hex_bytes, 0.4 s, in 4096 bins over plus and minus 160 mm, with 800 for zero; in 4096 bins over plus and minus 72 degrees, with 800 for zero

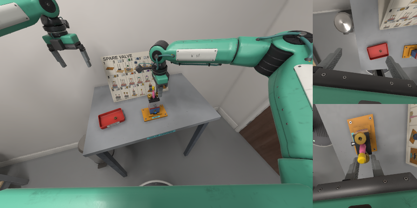R 14 364 435, 0 100 0, -28 0 96, 29. L -384 228 484, 0 100 0, 100 0 1, 110. Camera 530, 0 72 69, 100 0 0

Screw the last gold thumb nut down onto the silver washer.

81684C7FF801802284BBA800800800800800800000
